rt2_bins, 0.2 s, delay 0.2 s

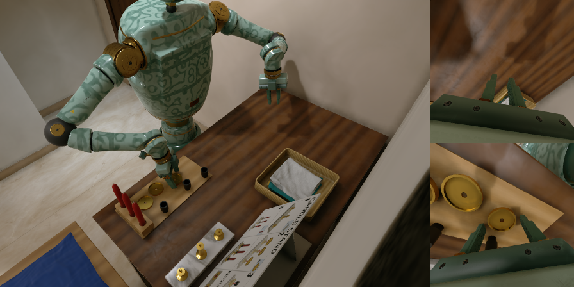R 321 -290 28, 17 15 -97, -65 76 1, 75. L 438 205 179, 19 1 -98, 87 46 18, 24. Base. Camera 897 -651 897, -48 50 -72, 74 67 -2

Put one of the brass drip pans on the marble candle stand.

0 127 129 127 128 128 128 82 128 128 128 128 128 128 199 128 128 128
